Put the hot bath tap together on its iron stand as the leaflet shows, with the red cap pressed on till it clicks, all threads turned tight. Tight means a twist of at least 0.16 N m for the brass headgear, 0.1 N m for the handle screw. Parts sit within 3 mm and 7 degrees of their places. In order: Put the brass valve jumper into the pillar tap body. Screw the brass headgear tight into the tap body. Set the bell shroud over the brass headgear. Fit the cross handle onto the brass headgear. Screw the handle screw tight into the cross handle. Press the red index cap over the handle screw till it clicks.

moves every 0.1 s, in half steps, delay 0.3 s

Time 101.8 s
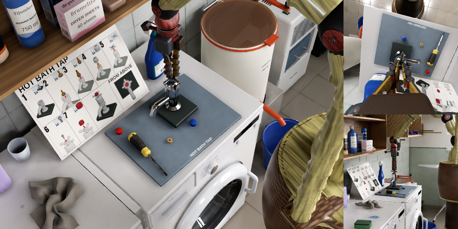C552 R486768499500600500452499413007e543626448

hold
R504494500500488500500
R504494500500450500500
R504496500500412500500
R504498498500390500500
R504498498500386500500
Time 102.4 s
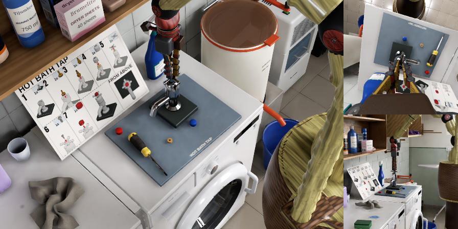C552 R486768499500600499458499409013e543626448

R502496499499386503500
R504496498499388503500
R504496500498388501500
R504496500498386501500
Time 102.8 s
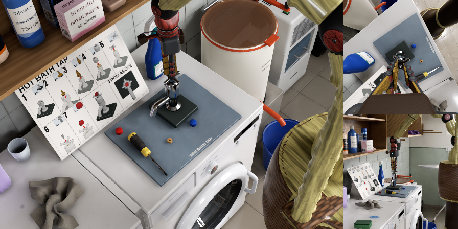C552 R486768499500600500524500403016e543626448

R503496501499386503500
R504498500499386503500
R504496500501386502500
R504496498500386500500
